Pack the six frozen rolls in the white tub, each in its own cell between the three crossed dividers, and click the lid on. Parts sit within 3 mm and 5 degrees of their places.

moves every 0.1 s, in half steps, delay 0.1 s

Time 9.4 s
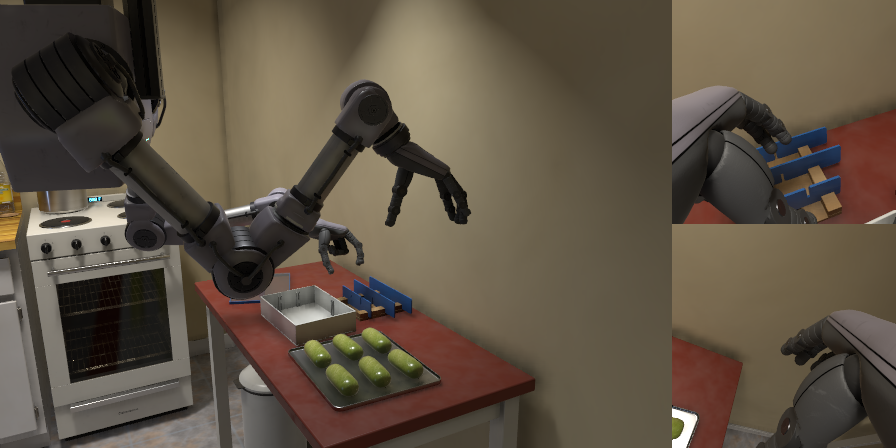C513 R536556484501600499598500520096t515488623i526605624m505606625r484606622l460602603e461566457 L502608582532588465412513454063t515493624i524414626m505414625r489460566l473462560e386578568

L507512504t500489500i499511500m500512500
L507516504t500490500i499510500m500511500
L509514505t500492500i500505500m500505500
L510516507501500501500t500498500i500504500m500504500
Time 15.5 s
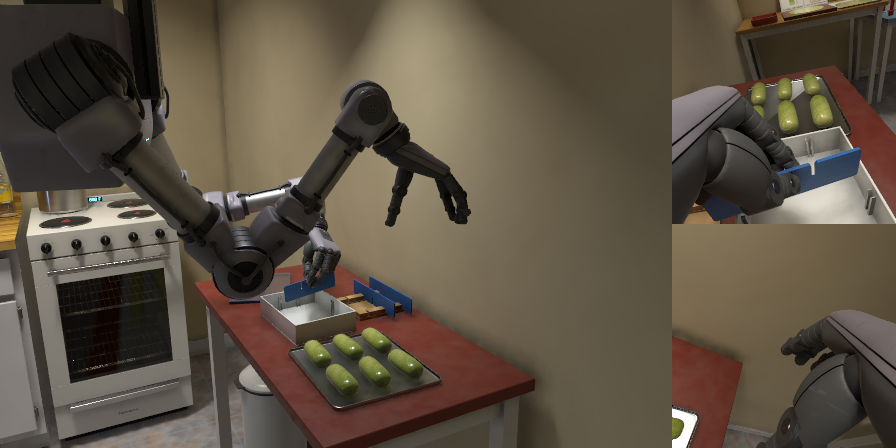C513 R536556484501600499598500520096t515488623i526605624m505606625r484606622l460602603e461566457 L480614569471589464441513579000t515461624i521449625m505449625r488457555l472460551e404570583

L488516492500520503500
L494510497501510501500
hold
hold
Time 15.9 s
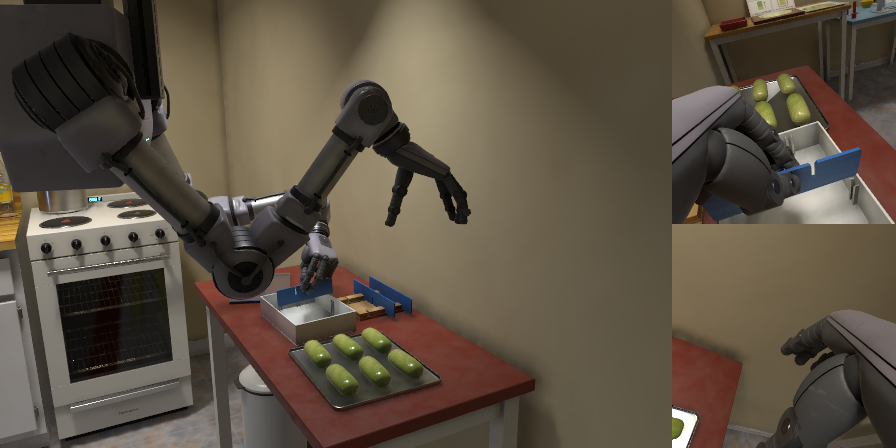C513 R536556484501600499598500520096t515488623i526605624m505606625r484606622l460602603e461566457 L477616568466589468451513586000t515461624i521449625m505449625r488457555l472460551e408572579

hold
L503504500499498504500
L503508500499498507500
L503512500500500508500
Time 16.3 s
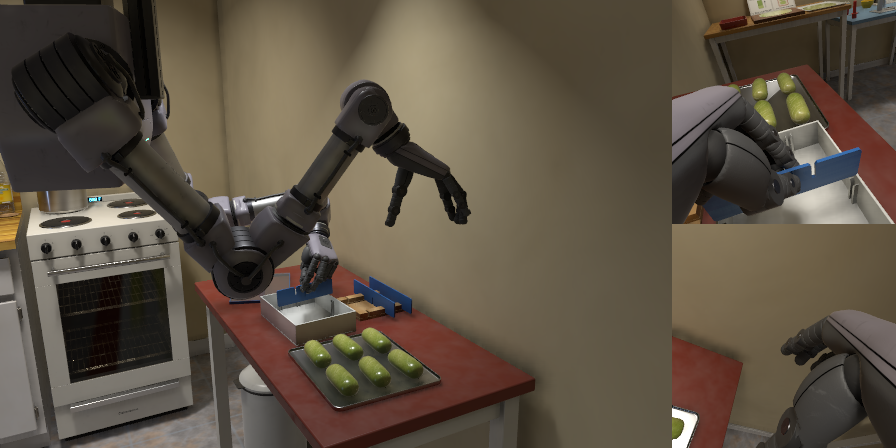C513 R536556484501600499598500520096t515488623i526605624m505606625r484606622l460602603e461566457 L477617568465588467450512586000t515461624i521449625m505449625r488457555l472460551e409572579

L501514499
L501520499500500503500
L500528500
L499538501
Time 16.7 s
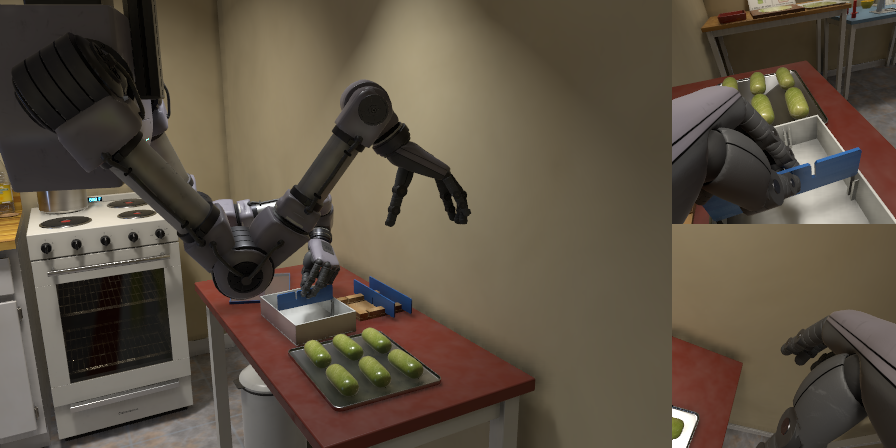C513 R536556484501600499598500520096t515488623i526605624m505606625r484606622l460602603e461566457 L478620568462587467450510586000t515461624i521449625m505449625r488457555l472460551e412573577

L500546500t504475489i499515493m500510495
L500544500
L500536500
L500522500
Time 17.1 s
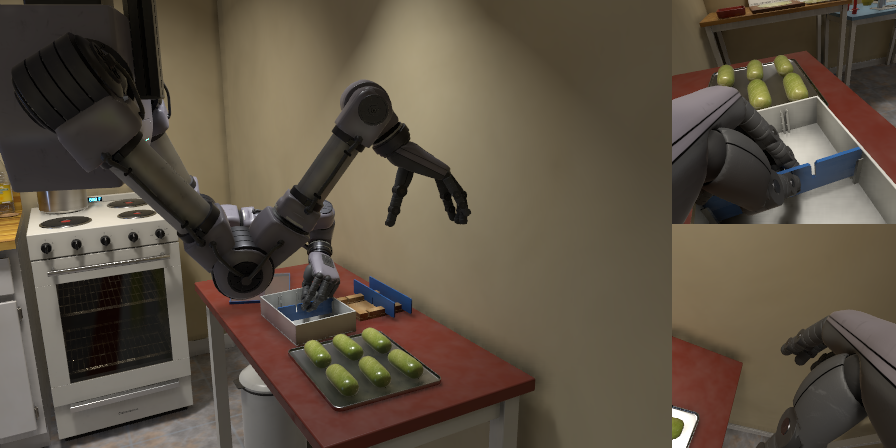C513 R536556484501600499598500520096t515488623i526605624m505606625r484606622l460602603e461566457 L478629568462586467449510586000t515461624i521449625m505449625r488457555l472460551e414574574

hold
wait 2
Lt503481492i499512495m500508496
L499500501t501493498i500504499m500503499
Lt500501500i500499500m500499500
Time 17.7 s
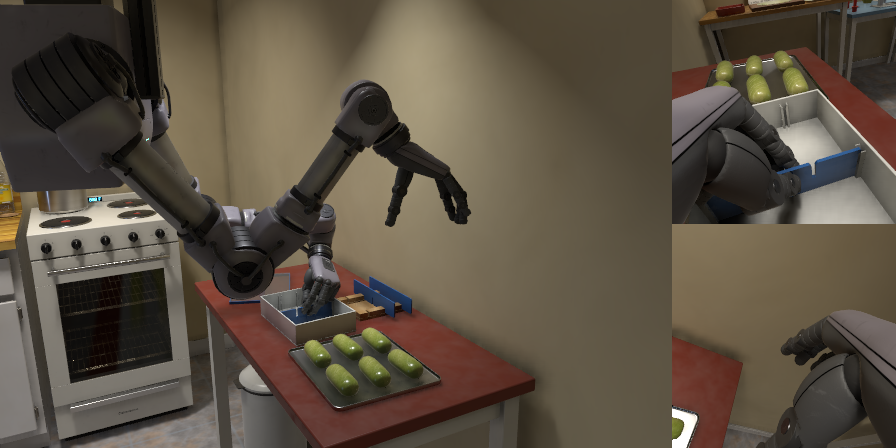C513 R536556484501600499598500520096t515488623i526605624m505606625r484606622l460602603e461566457 L478631568462587467450510586000t515462624i521449625m505449625r488457555l472460551e415574573

hold
L499500499t500501500i500499500
L499496499m500499500
L500480500t500503500i500497500m500497500
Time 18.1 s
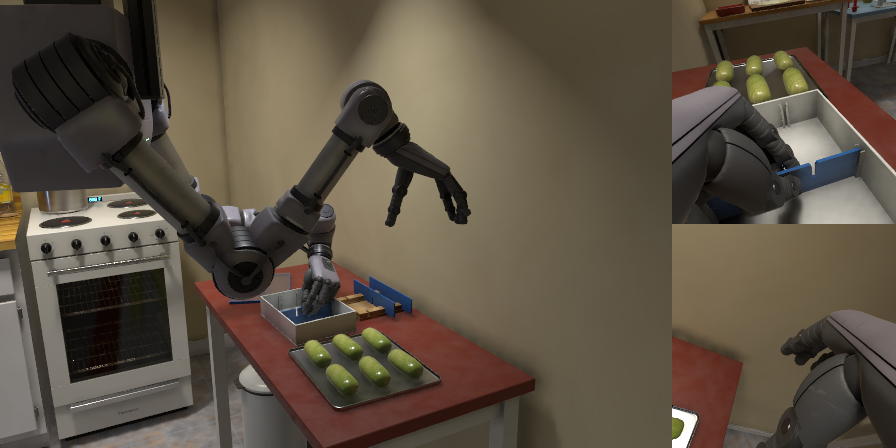C513 R536556484501600499598500520096t515488623i526605624m505606625r484606622l460602603e461567457 L478631568462587467450510586001t515464624i521447626m505448625r488457555l472460551e415574573

L501460501500498500500t500507500i501491500m500490500r500501503l500501502
L504444504501490499500t500510500i501486501m500488500r500502506l501502505
L509442508500480500500t500509500i501489500m500489500r500503507l501502506
L517450517500470500500t500504500r500502506l500501505
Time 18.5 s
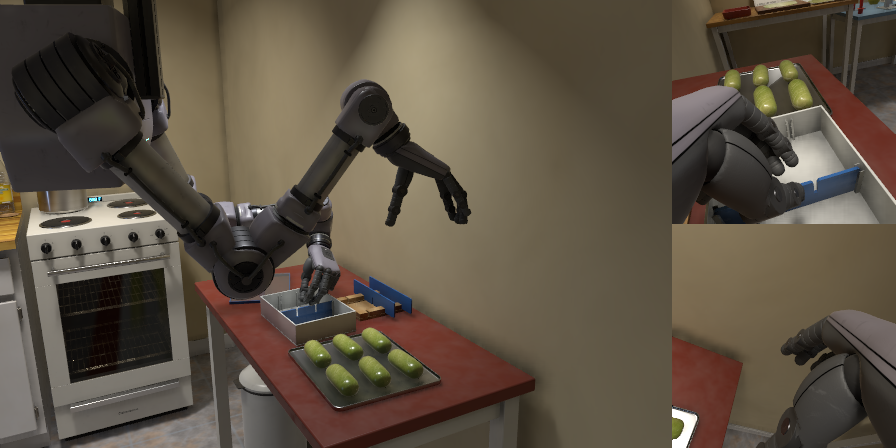C513 R536556484501600499598500520096t515488623i526605624m505606625r484606622l460602603e461566457 L478622568464587466446510583019t515471624i522437626m505437625r488459559l473461554e412573576

L528462523500464500500r500500505l500501504
L532474527501460499500t500499500
L533484529500460497500
L535490530500460497500r500500501
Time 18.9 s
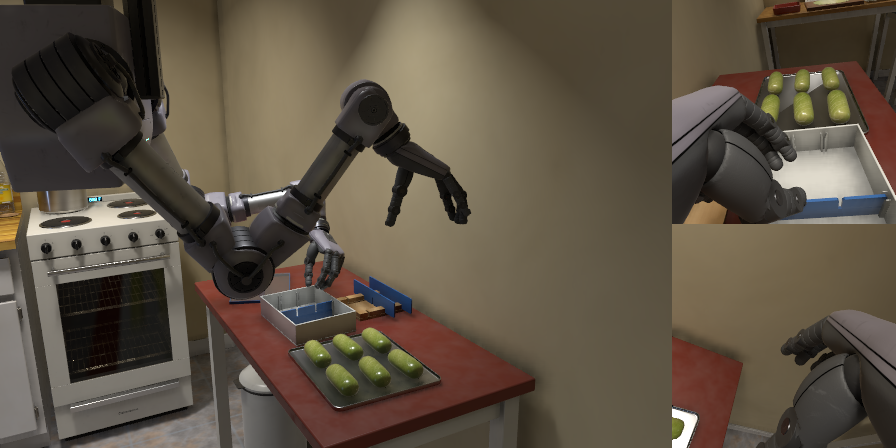C513 R536556484501600499598500520096t515488623i526605624m505606625r484606622l460602603e461566457 L484615573474587459426509567024t515473624i522434626m505433625r489460565l473463559e406570583

L533494529501462499500
L532496527501462499500
L530498526501462499500
L530500526501460499500
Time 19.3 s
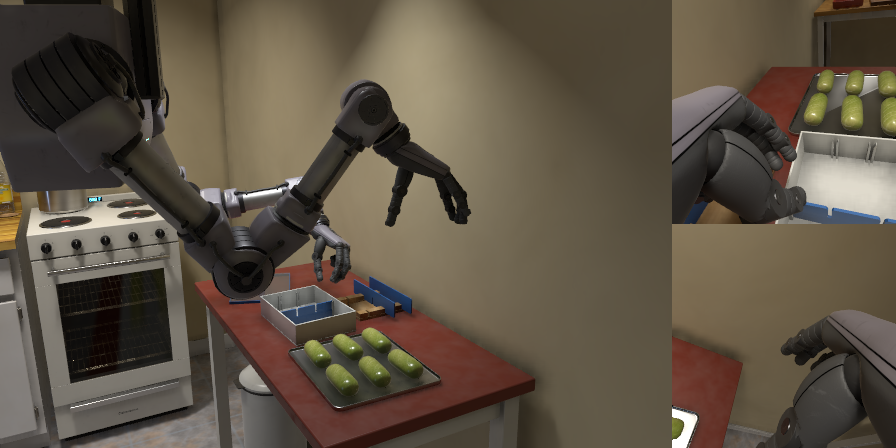C513 R536556484501600499598500520096t515488623i526605624m505606625r484606622l460602603e461566457 L492614578487588454411510545024t515473624i522434626m505433625r489460566l473463559e402568587

L532502525501462499500
L532504525501462499500
L532504525501462499500
L532506525501460499500
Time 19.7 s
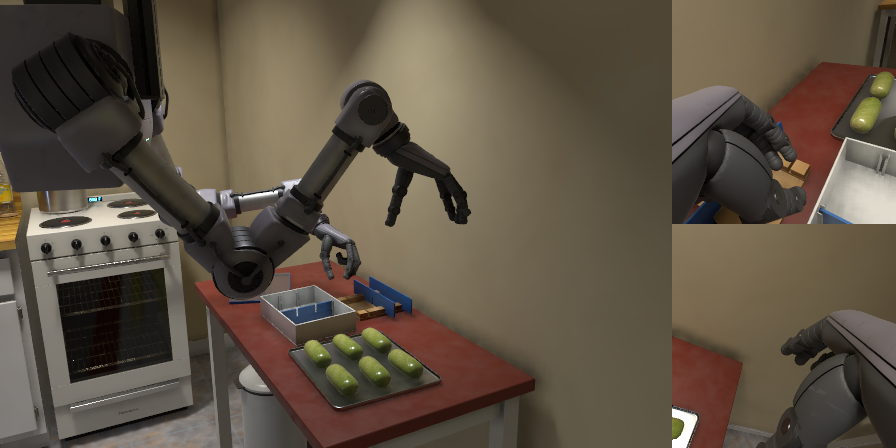C513 R536556484501600499598500520096t515488623i526605624m505606625r484606622l460602603e461566457 L499614584500588453402510519024t515473624i522434626m505433625r489460566l473463559e399568587

L532506525501460499500
L532508525501462499500
L533510526503462497500
L535514525503460497500
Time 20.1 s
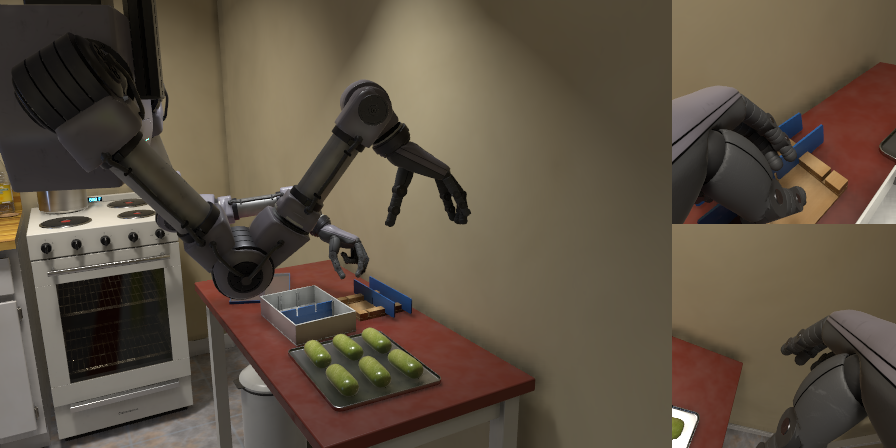C513 R536556484501600499598500520096t515488623i526605624m505606625r484606622l460602603e461566457 L506615589514588455401511491024t515473624i522434626m505433625r489460566l473463559e398570583

L535516525501460499500
L536520526501462499500
L535522525501466499500
L525524518503472500500
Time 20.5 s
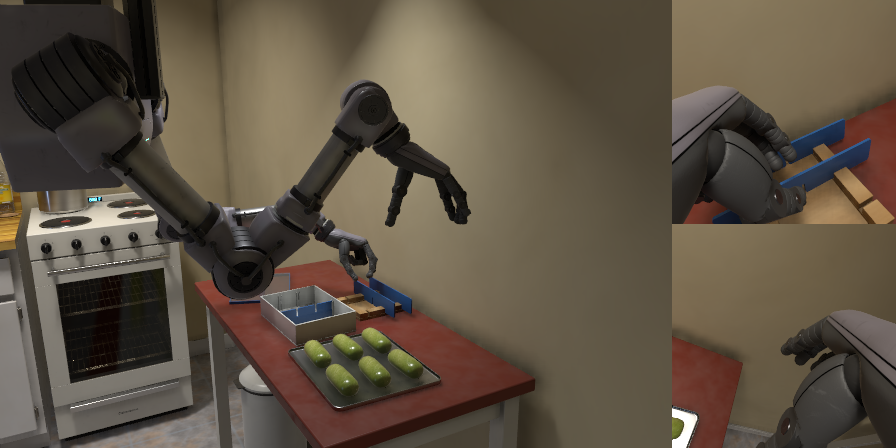C513 R536556484501600499598500520096t515488623i526605624m505606625r484606622l460602603e461566457 L514619595526588461407512465024t515473624i522434626m505433625r489460566l473463559e402575576

L514524511503480500500
L507514504
L504506501500496500500
hold
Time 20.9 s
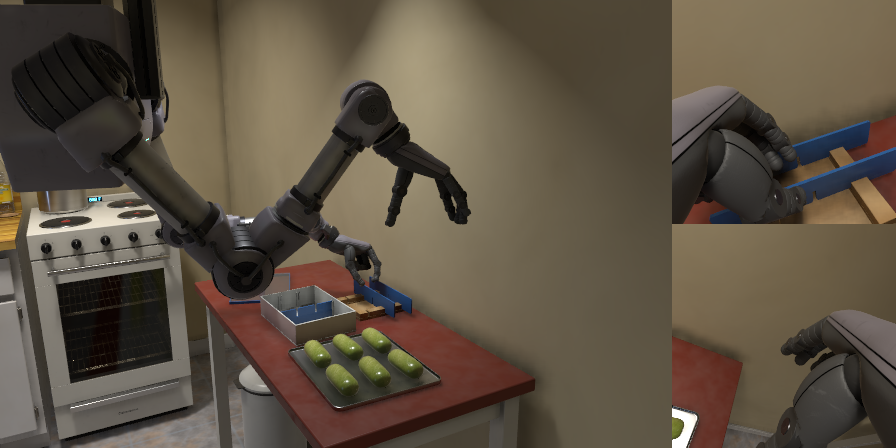C513 R536556484501600499598500520096t515488623i526605624m505606625r484606622l460602603e461566457 L517622597531588465412513454024t515473624i522434626m505433625r489460566l473463559e405577571

hold
L499510499t500499500i500503499m500502500
L499522499t500496500i499507499m500505500
L499530499i499506500
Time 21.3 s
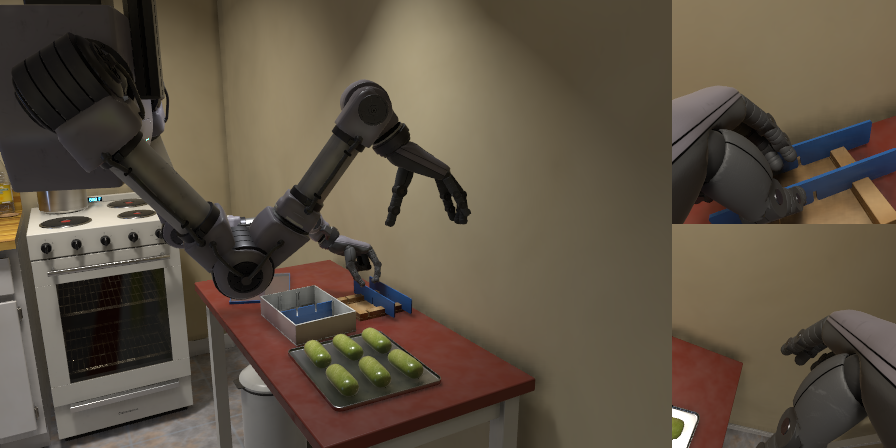C513 R536556484501600499598500520096t515488623i526605624m505606625r484606622l460602603e461566457 L517624597531588465412513454023t515473624i522435625m505434625r489460566l473463559e406577571

L500530500t500496500m500505500
L500524500t500496500i500504500m500505500
L500516500i499506500m500505500
L500508500t500496500m500505500
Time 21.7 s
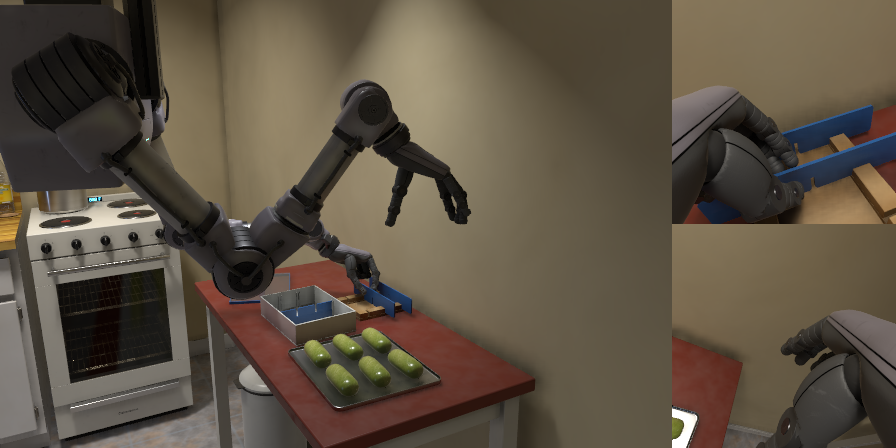C513 R536556484501600499598500520096t515488623i526605624m505606625r484606622l460602603e461566457 L517629597531588465412513454011t515468624i521441625m505441625r489460566l473463559e407577569

Lt500496500i499505500m500505500
Lt500496500i500505500m500505500
Lt500496500m500505500
Lt500496500
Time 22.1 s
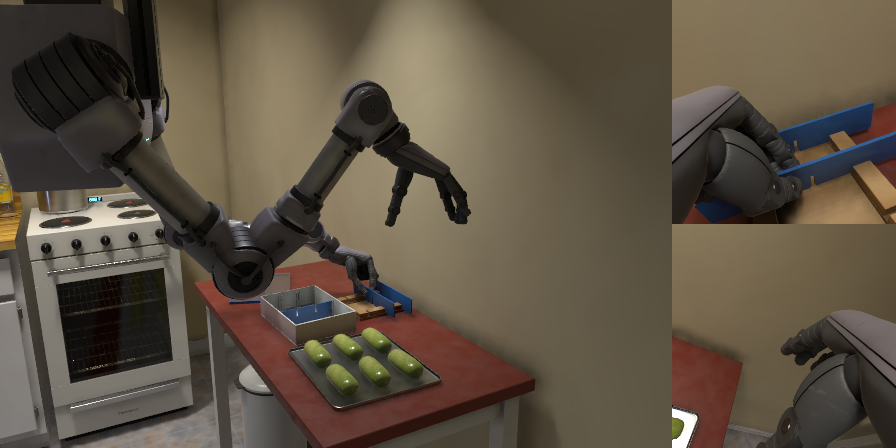C513 R536556484501600499598500520096t515488623i526605624m505606625r484606622l460602603e461566457 L517630597531588465412513454001t515464624i521447626m505447625r489460566l473463559e407578569

Lt500495498i500504498m500502498
L500498500t502485494i499509496m500506496r500500498l500499498
L500480500t503476489i499514494m500511493r500500497l500500497
L496456499t503475489i499514494m500511494
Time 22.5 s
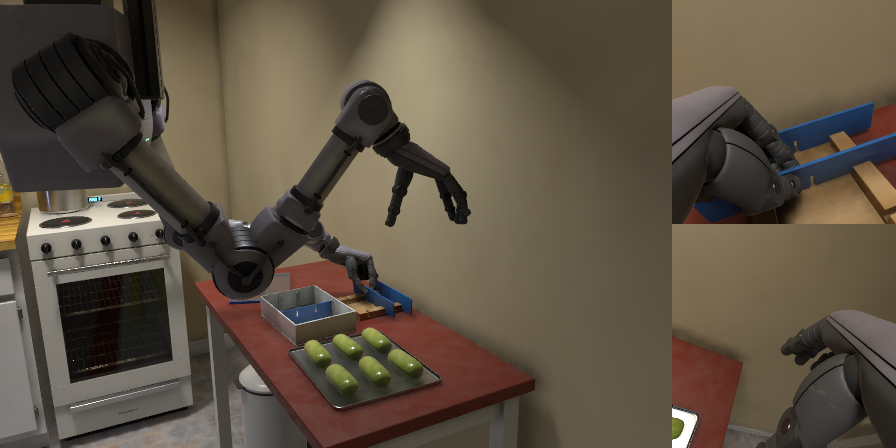C513 R536556484501600499598500520096t515488623i526605624m505606625r484606622l460602603e461566457 L517629597531588465412513454000t515462624i521448625m505448625r489460565l473462558e407578569

L478436488i499515493m500511494r500500497l500500498
L455432474500498500500r500500497l500500498
L430446461l500500498
L414464451r500500497l500500498
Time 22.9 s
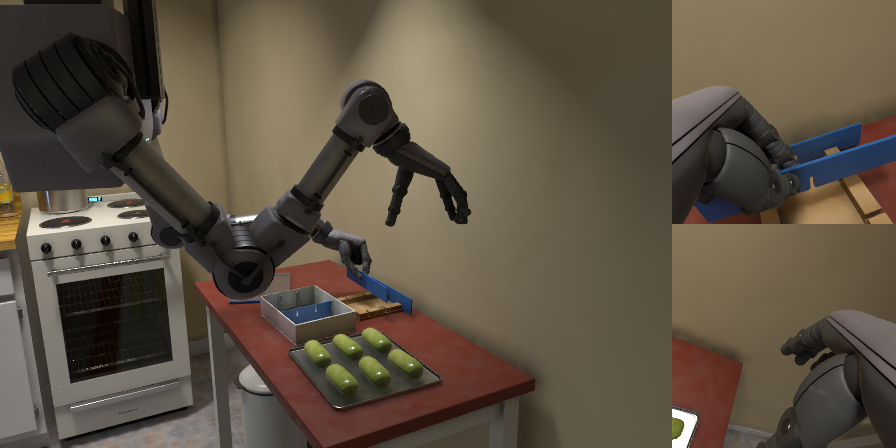C513 R536556484501600499598500520096t515488623i526605624m505606625r484606622l460602603e461566457 L511617593531589466413513453000t515461624i521449625m505449624r489460561l473462555e399577571

L405478446500498500500
L405486446r500499497l500499498
L404494445
L401498445499500501500
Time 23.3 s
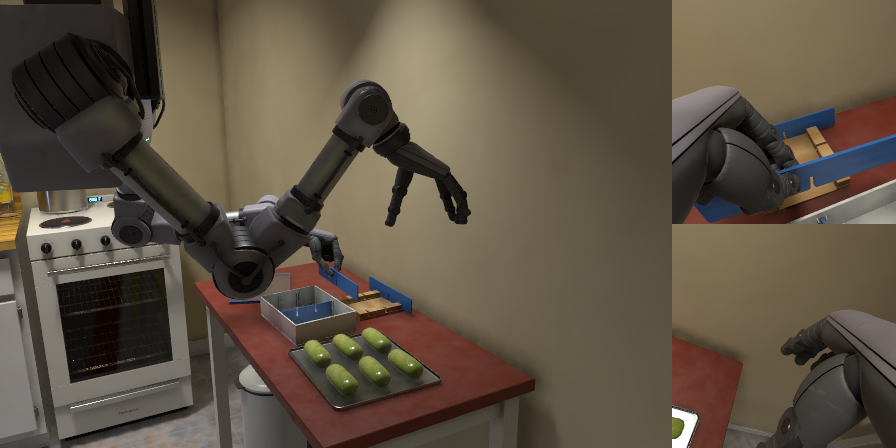C513 R536556484500600499598500520096t515488623i526605624m505606625r484606622l460602603e461566457 L492612583532589467413513452000t515461624i521449625m505449624r488459558l473462553e378575570

L407506447t504476489r500499498l500499498
L417512451497498500500
L435520464
L458524477
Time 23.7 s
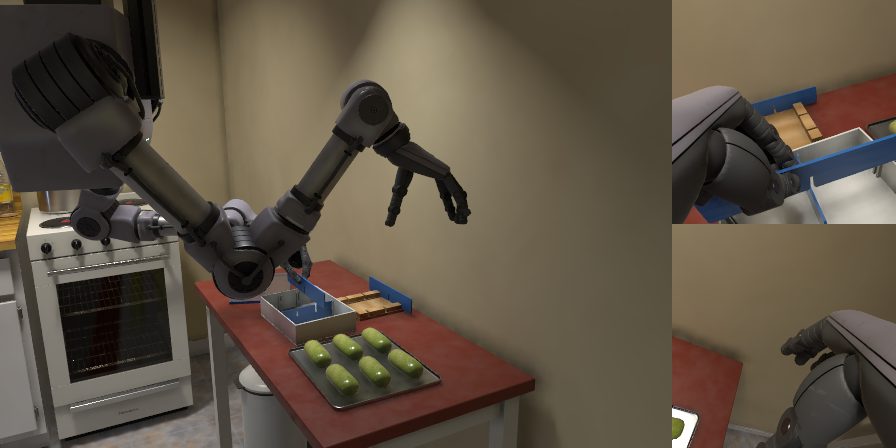C513 R536556484500600499598500520096t515488623i526605624m505606625r484606622l460602603e461566457 L473614572532589467414513451000t515461623i521449625m505449624r488458556l472461551e357570565

L483516489
hold
hold
hold
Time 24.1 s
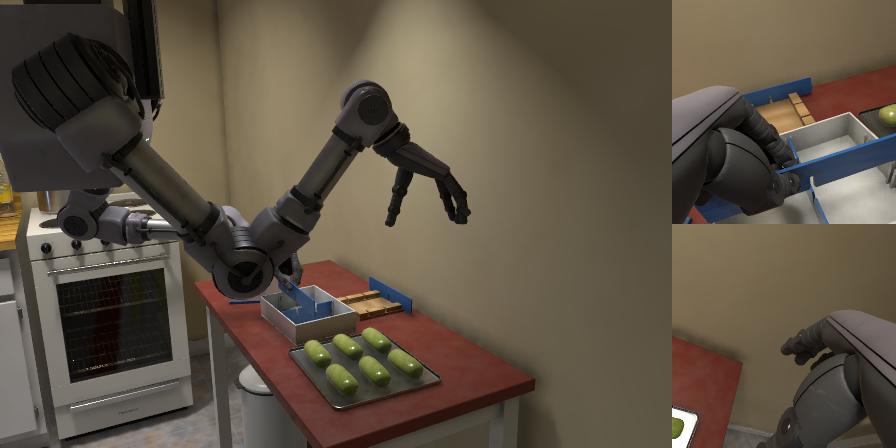C513 R536556484501600499598500520096t515488623i526605624m505606625r484606622l460602603e461566457 L469616570532589466414512451000t515461623i521449625m505449624r488458556l472461551e352568561

hold
L500508503497500500500
L500516503494500500500
L500522500494498500500
L500528500
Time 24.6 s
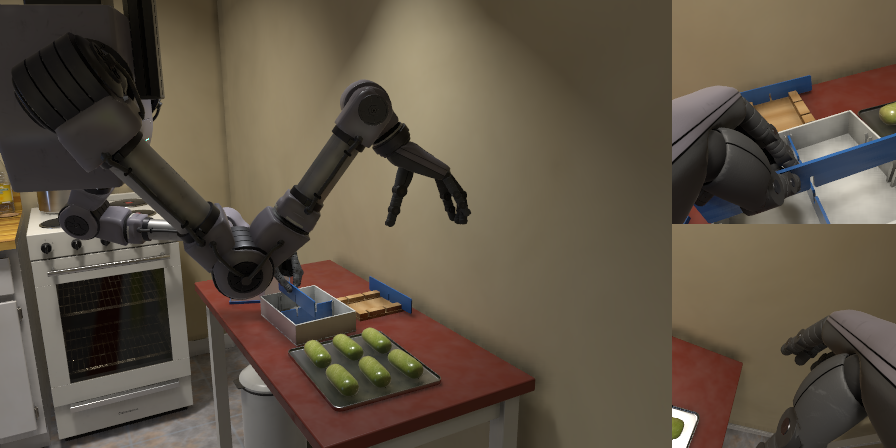C513 R536556484501600499598500520096t515488623i526605624m505606625r484606622l460602603e461567457 L469618571532588465414511451000t515461623i521449625m505449624r488458556l472461551e353568561

L499540499
L500546500
L500548500
L500544500
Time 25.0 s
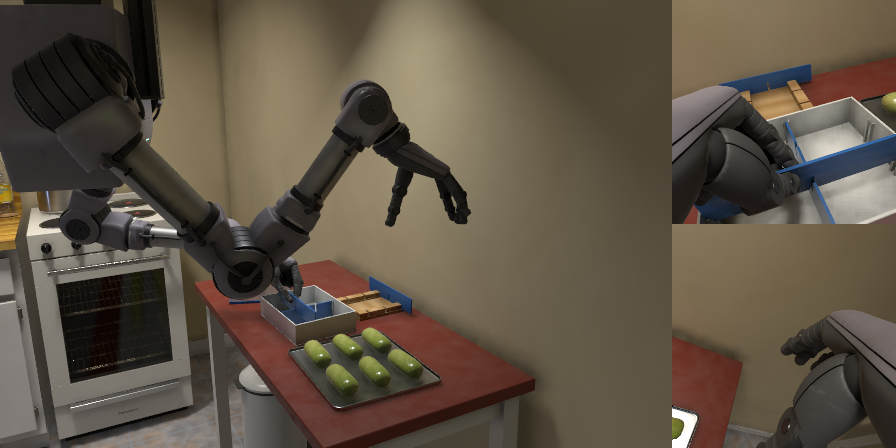C513 R536556484501600499598500520096t515488623i526605624m505606625r484606622l460602603e461566457 L469625570532587464414511450000t515461623i521449625m505449624r488458556l472461551e354570558

L500526500
hold
hold
Lt502482492i499512495m500508496r500499500l500499500
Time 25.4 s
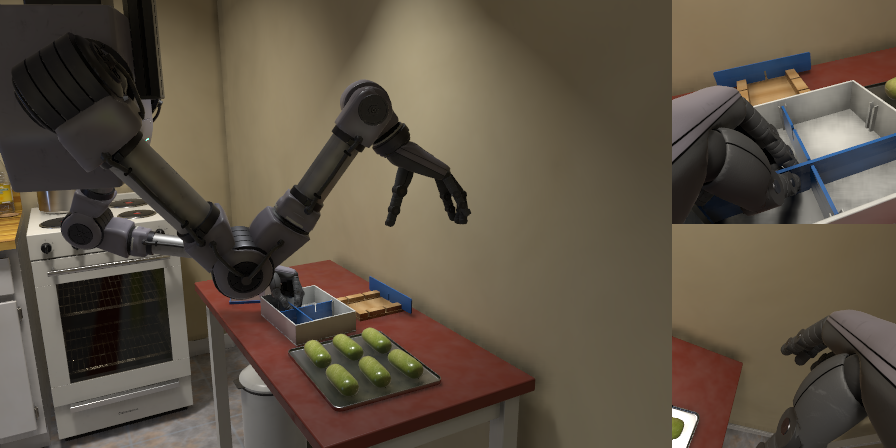C513 R536556484501600499598500520096t515488623i526605624m505606625r484606622l460602603e461566457 L469631570532587464414511450000t515461623i521449625m505449624r488458556l472461551e356572555

L500500500t501494498i500504499m500503499
Lt500501500i500499500m500499500r500501500l500501500
Lr500501500l500501500
Li500499500
L500496500t500501500i500499500m500499500
L500478500t500503500i500497500m500497500
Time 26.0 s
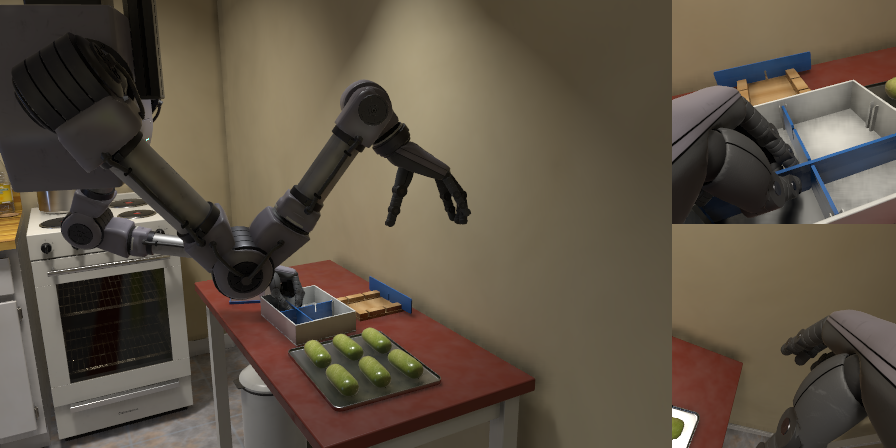C513 R536556484501600499598500520096t515488623i526605624m505606625r484606622l460602603e461567457 L469631570532587464414511450001t515463624i521447626m505447625r488458556l473461551e356572555

L501454501t500507500i501491499m500491500r500501503l500500502
L510432507500502500500t500510500i501488500m500488500r500501505l500501505
L527422515r500500507l500501506
L557438532t500504500r500501506
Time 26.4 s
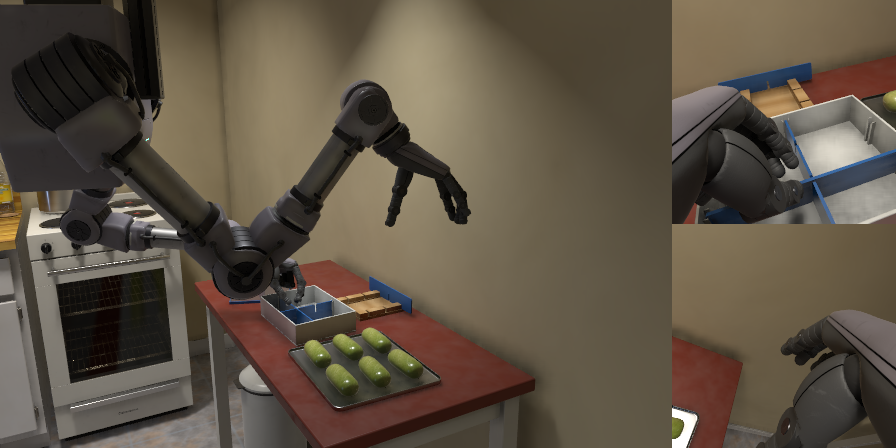C513 R536556484501600499598500520096t515488623i526605624m505606625r484606622l460602603e461566457 L470623571532588464414511450014t515469624i522439625m505440625r488459558l473461553e355570559

L588462547501502499500i500498500r500501505l500500504
L602484555t500500501
L606494559503502500500r500500502
L602502558503502500500
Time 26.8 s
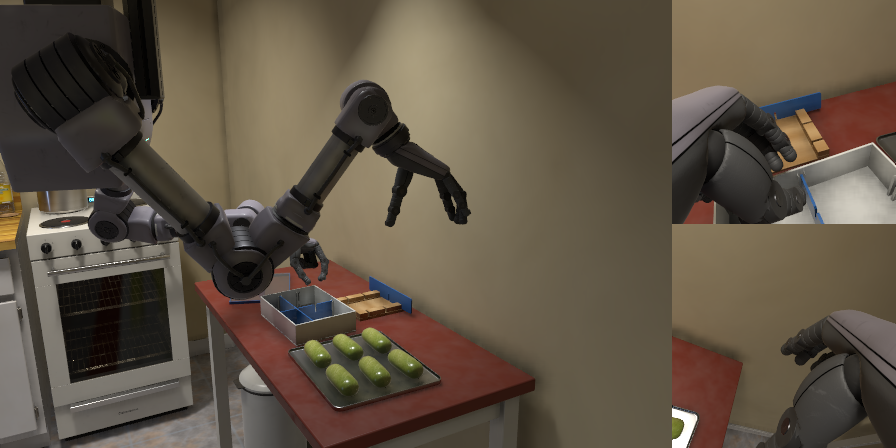C513 R536556484501600499598500520096t515488623i526605624m505606625r484606622l460602603e461567457 L486614579532587464413511451024t515473624i522434626m505434625r489460565l473462559e368573569

L605506558503502500500
L603512557
L599514555503502500500
L596522555
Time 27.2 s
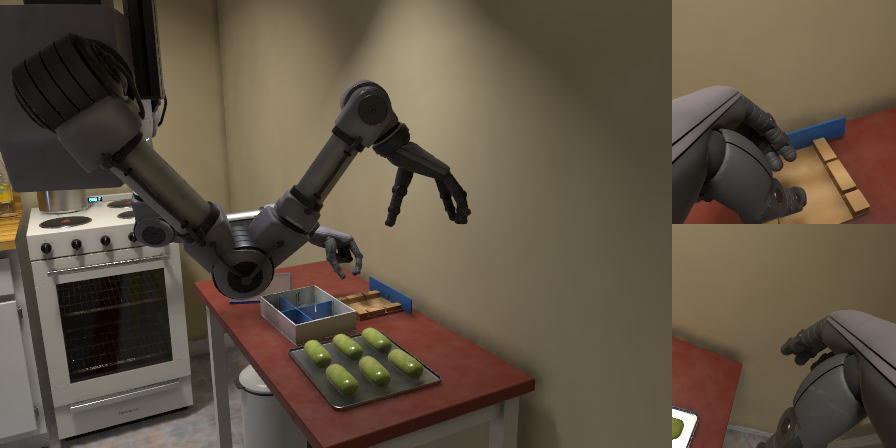C513 R536556484501600499598499520096t515488623i526605624m505606625r484606622l460602603e461567457 L507615591531588464413512453024t515473625i522434626m505434625r489460566l473462559e392577572

L591526553503500500500
L569530538503500500500
L543530521
L519522512
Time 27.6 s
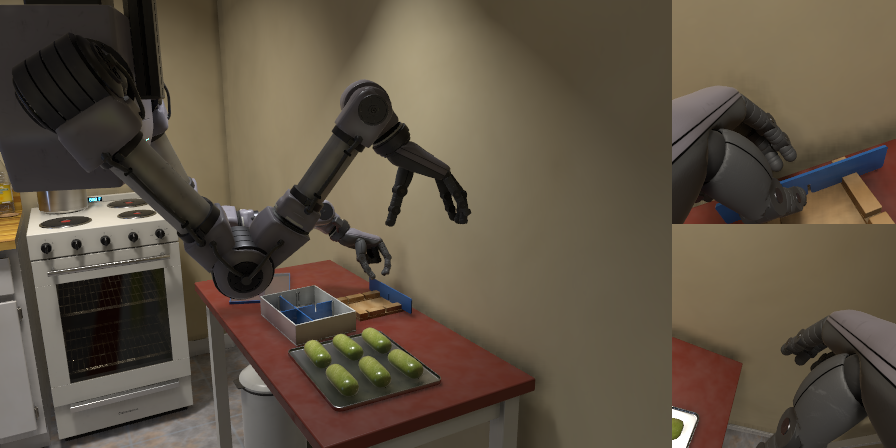C513 R536556484501600499598499520096t515488623i526605624m505606625r484606622l460602603e461567457 L525620601531588464412512454024t515473625i522434626m505434625r489460566l473462559e415574572

hold
hold
hold
L501510499501500499500t500497500i500503500m500501501
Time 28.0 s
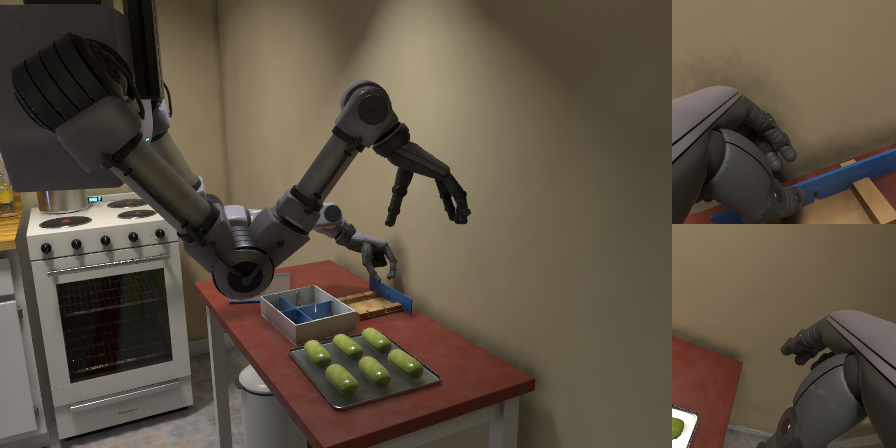C513 R536556484501600499598500520096t515488623i526605624m505606625r484606622l460602603e461566457 L528623603531588465412512454024t515473625i522434626m505434625r489460566l473462559e419574572

L501522499t500494500i499506500m500504501
L499530499t500494500
L499530501t500494500i499506500m500506500
L499524501t500494500i499506500m500506500
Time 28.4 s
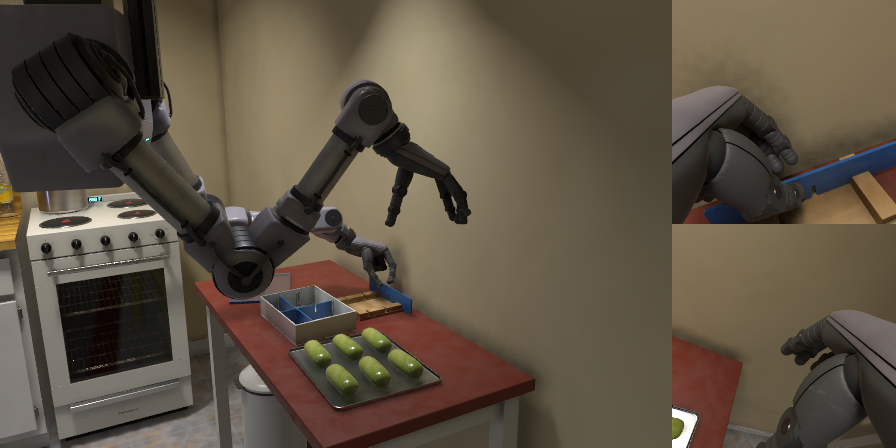C513 R536556484501600499598500520096t515488623i526605624m505606625r484606622l460602603e461566457 L528626602531588465412513454015t515469625i522438626m505437626r489460566l473462559e420574571

L500516500t500494500i499506500m500506500
L500510500t500494500i499507500m500506500
L500504500t500494499i499506499m500506499
Lt500498499i500502499m500502499
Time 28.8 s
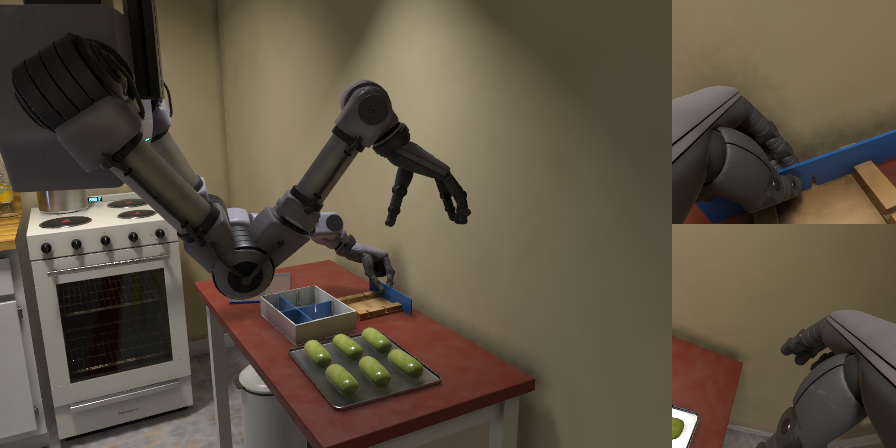C513 R536556484501600499598500520096t515488623i526605624m505606625r484606622l460602603e461566457 L528630603531588465412513454002t515462625i521445626m505444626r489460566l473462559e421574571

Lt501489496i500506497m500504497r500500499l500500499
Lt503479491i499510495m500508495r500500497l500500497
Lt504473488i499514494m500511494
L500496500r500500497
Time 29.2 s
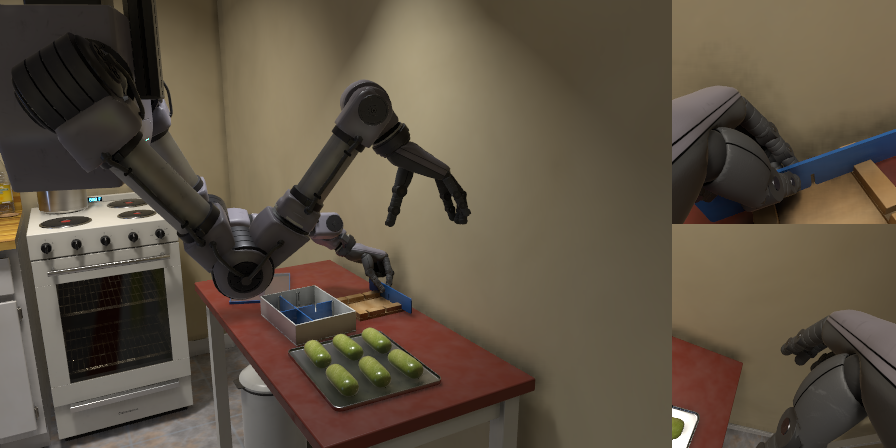C513 R536556484501600499598500520096t515488623i526605624m505606625r484606622l460602603e461566457 L528630603531588465412513454000t515460624i521446625m505447625r489460565l473462558e421574571

L500478500i499514494r500500497l500500498
L496456499t503476489m500511494l500500498
L478436488i499515494r500500497l500500498
L457432476500498500500r500499497l500499498
